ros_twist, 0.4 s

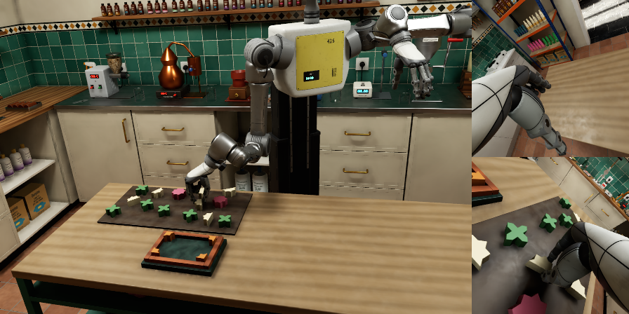R 261 -591 876, 0 0 -100, -34 -94 0, 7, tips 16 34 135, 17 66 137, 7 47 80, -11 43 71. L 565 47 1263, 0 0 -100, -100 0 0, 104, tips 9 10 133, 25 -112 135, 6 -113 135, -11 -113 131. Base. Camera 1588 -875 1631, -87 29 -40, 34 94 -7

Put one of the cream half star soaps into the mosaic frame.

right_twist: {linear: {x: -0.001, y: 0.000, z: 0.013}, angular: {x: 0.00, y: 0.00, z: 0.00}}
right_gripper: {position: 0.000}
right_thumb: {thumb_x: 0.003, thumb_y: 0.037, thumb_z: -0.015}
right_index: {index_x: 0.006, index_y: -0.032, index_z: -0.016}
right_middle: {middle_x: 0.000, middle_y: 0.000, middle_z: -0.011}
right_ring: {ring_x: 0.000, ring_y: 0.000, ring_z: -0.008}
left_twist: {linear: {x: 0.000, y: 0.000, z: 0.000}, angular: {x: 0.00, y: 0.00, z: 0.00}}
left_gripper: {position: 0.104}
left_thumb: {thumb_x: 0.000, thumb_y: 0.000, thumb_z: 0.000}
left_index: {index_x: 0.000, index_y: 0.000, index_z: 0.000}
left_middle: {middle_x: 0.000, middle_y: 0.000, middle_z: 0.000}
left_ring: {ring_x: 0.000, ring_y: 0.000, ring_z: 0.000}
cmd_vel: {linear: {x: 0.000, y: 0.000}, angular: {z: 0.000}}
